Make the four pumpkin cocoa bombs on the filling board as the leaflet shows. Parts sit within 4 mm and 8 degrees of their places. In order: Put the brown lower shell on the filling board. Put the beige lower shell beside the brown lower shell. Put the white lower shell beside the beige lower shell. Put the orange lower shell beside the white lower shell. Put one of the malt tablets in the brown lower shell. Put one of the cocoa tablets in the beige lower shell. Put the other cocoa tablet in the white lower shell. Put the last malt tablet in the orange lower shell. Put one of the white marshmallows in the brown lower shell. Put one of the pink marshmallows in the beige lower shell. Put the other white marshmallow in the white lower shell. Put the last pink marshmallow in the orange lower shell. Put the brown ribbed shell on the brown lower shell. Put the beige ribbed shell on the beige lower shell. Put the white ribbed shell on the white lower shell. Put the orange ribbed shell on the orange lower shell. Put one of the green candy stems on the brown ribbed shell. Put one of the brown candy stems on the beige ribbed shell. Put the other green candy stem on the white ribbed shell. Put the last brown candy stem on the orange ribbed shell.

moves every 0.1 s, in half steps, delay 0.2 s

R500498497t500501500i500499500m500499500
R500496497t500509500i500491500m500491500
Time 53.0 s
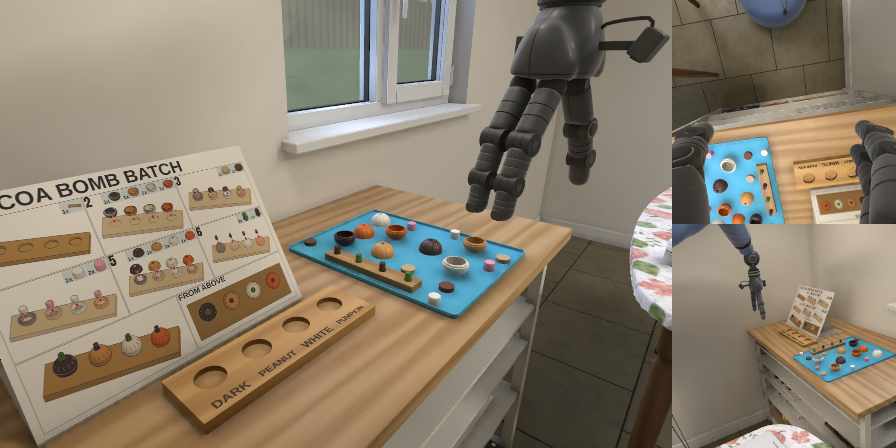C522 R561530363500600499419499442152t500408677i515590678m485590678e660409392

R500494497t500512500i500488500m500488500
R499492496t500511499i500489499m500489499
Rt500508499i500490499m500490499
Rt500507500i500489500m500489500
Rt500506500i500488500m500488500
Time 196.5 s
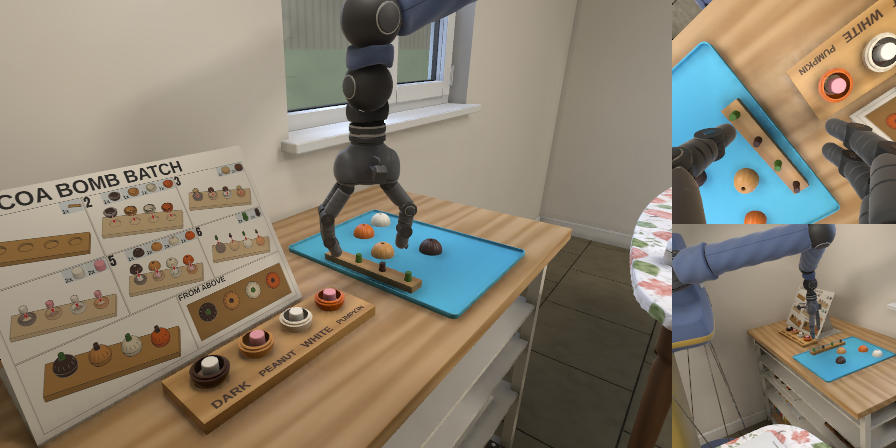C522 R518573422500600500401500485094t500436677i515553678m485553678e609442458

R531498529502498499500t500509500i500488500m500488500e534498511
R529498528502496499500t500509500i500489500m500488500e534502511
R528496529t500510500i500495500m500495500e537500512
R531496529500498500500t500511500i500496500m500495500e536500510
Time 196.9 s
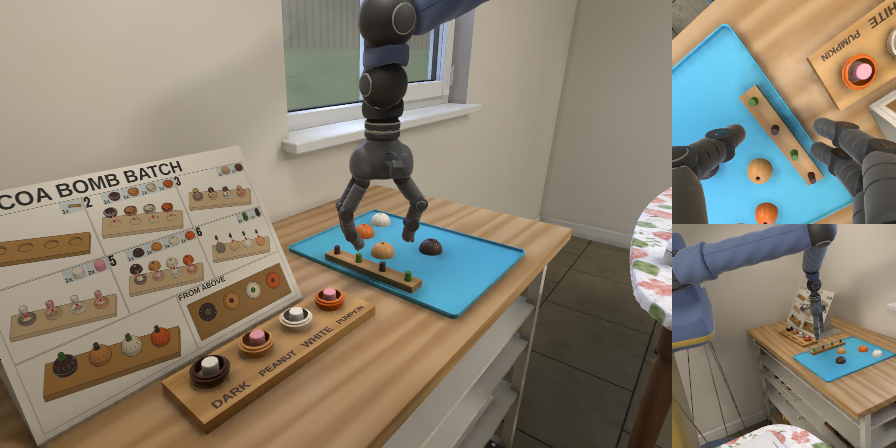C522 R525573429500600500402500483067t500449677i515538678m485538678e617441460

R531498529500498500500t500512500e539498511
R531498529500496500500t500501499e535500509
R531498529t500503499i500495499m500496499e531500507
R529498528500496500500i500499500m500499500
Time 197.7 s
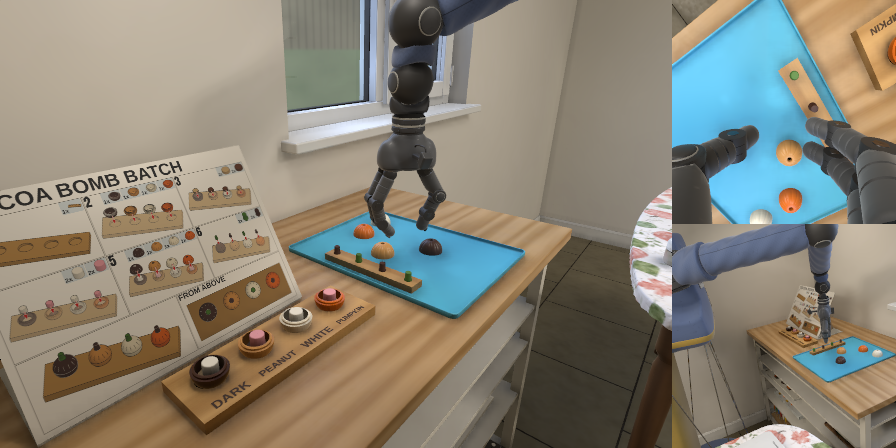C522 R538573442500600500402500479047t500463676i515532678m485532678e632439464

R529500528t500500501i500503501m500503501
R531502529500498500500e531498504
R531502529502498499500
R529502528502496499500
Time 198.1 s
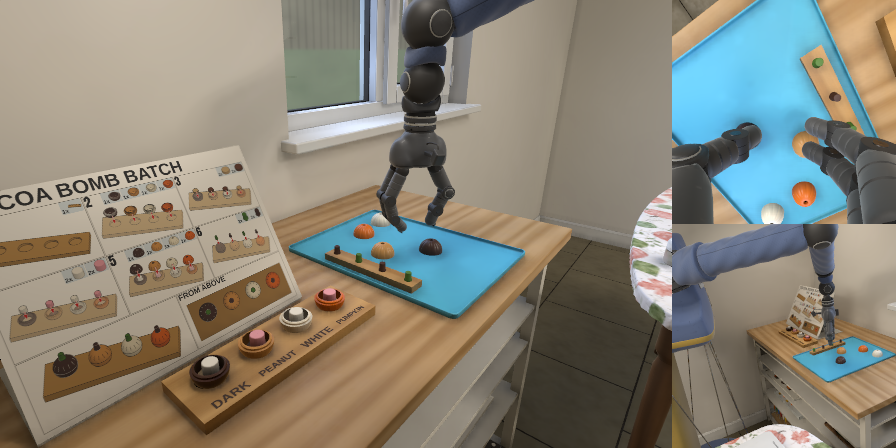C522 R544574449499600500403499477047t500464677i515534678m485533678e640439465

R529502528
R528504529500498500500
R528508529500498500500
R528514526500498500500
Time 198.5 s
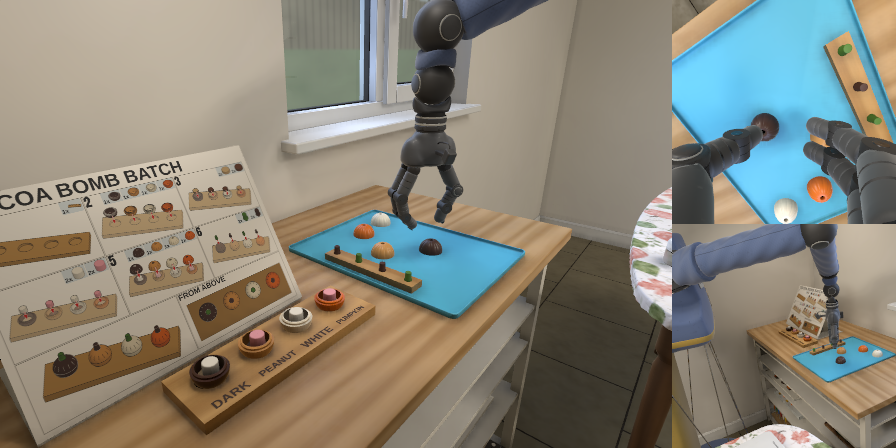C522 R550575456500600500403500475048t500464677i515534678m485534678e646439466

R526518523
R519522518e510516503
R509526508e498512501
R502522499e494516502
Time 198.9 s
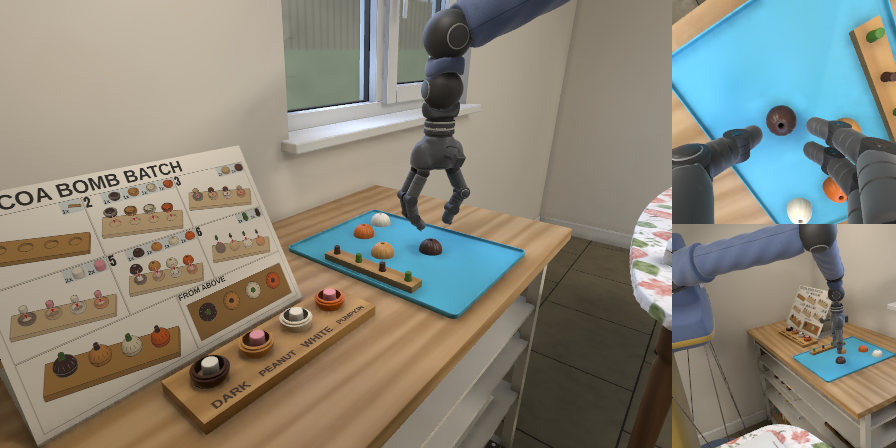C522 R556579462500600500404500474048t500464677i515534678m485534678e651442467

hold
hold
hold
R500510500
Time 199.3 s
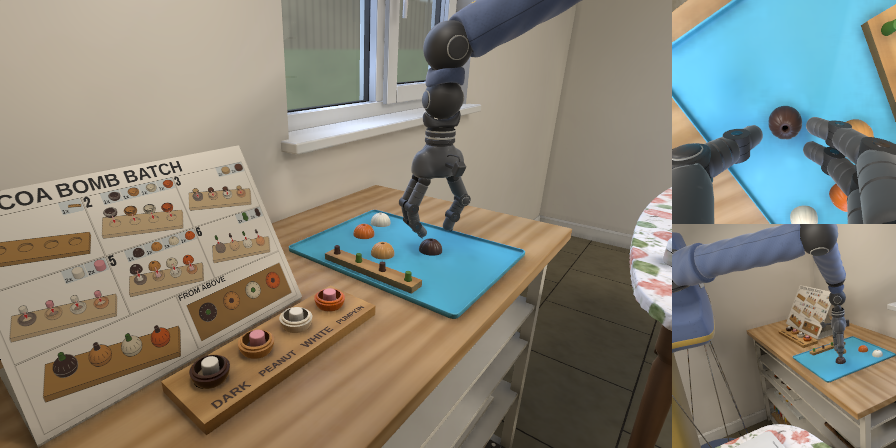C522 R556583462500600500404500474048t500464677i515534678m485534678e651443467

R497526500
R499536498
R499538498
R499528498
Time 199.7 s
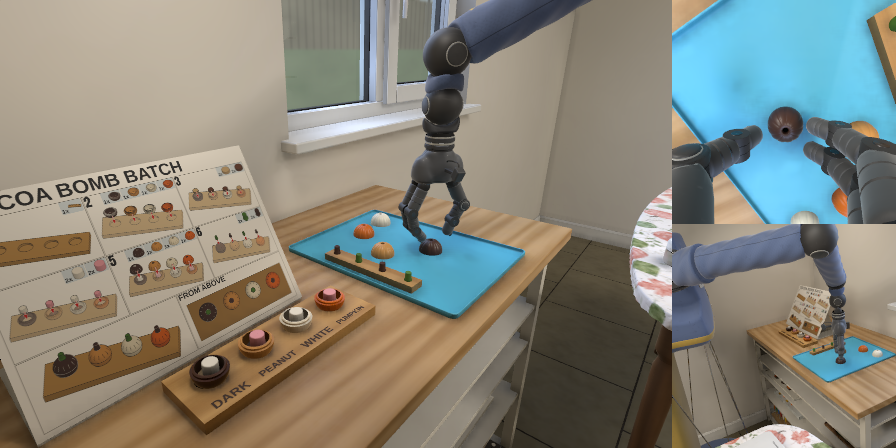C522 R556588462500600500404500474048t500464677i515534678m485534678e649447467

R499518496t500505500i500495500m500495500
R499508496
R500504497t500505500i500495500m500494500
Rt500501500i500495500m500499500
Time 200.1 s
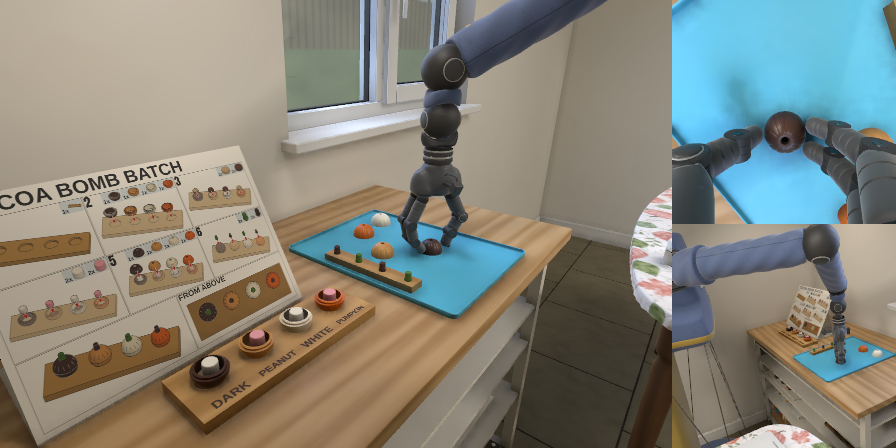C522 R556593462500600500404500474041t500468677i515531678m485531678e648450467

Rt500502500i500499500m500499500
Rt500505499i500497499m500496499
hold
R500496497t500505499
R499480496i500497499m500496499e499488498
R498460494e500476497
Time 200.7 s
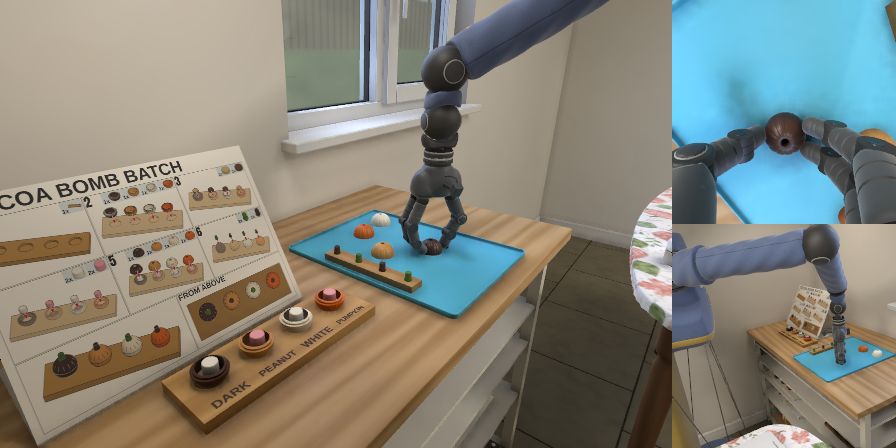C522 R556593462500600500404500474039t500469677i515529678m485530678e649450467

R491434485e502464496
R485418471e498458494
R472418451e484458492
R461430434
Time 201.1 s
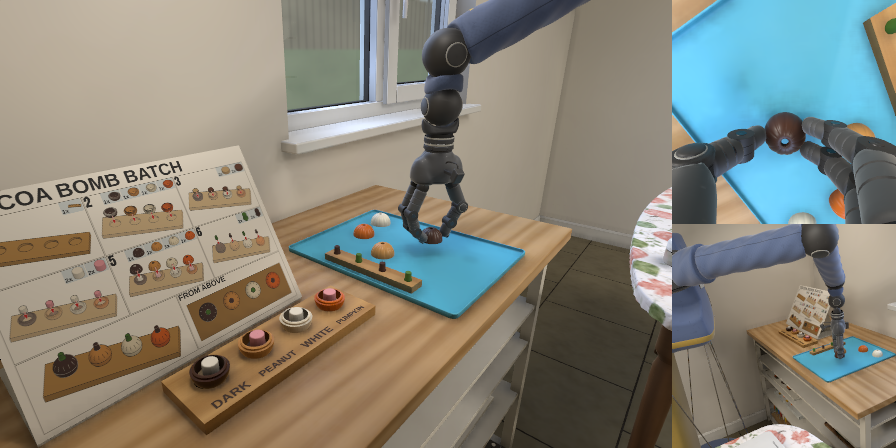C522 R554581460499600500404499474038t500469677i515529678m485530678e649442466

R453448420
R448460414
R447476409e430490488
R446486408e423494486
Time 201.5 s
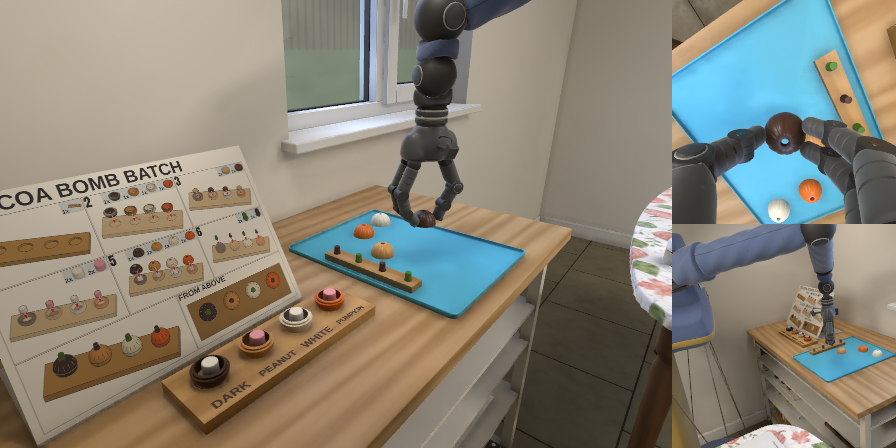C522 R545569444499600500404500474038t500469677i515529678m485530678e640436465

R444492405500498500500e423502486
R445496406e421508483
R446498405e422510482
R446498405e423510479
